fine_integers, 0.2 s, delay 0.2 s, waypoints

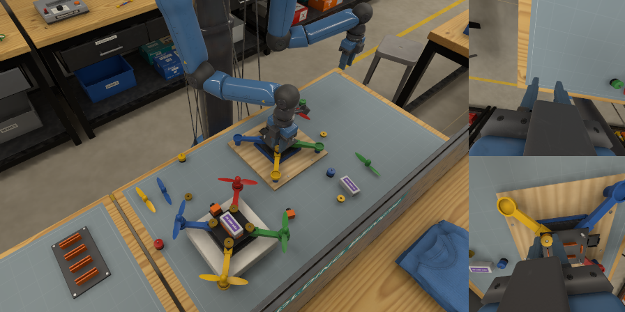R 427 -10 882, 0 0 -100, -97 -23 0, 23. L 191 480 910, 0 0 -100, 18 -98 0, 33. Base. Camera 983 -478 1720, -55 29 -78, 47 88 0
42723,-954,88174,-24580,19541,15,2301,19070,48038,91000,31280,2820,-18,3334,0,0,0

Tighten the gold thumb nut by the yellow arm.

42703,-1000,88223,-23364,20980,15,1538,19072,48023,91011,31283,2819,-17,3334,-3,18,1
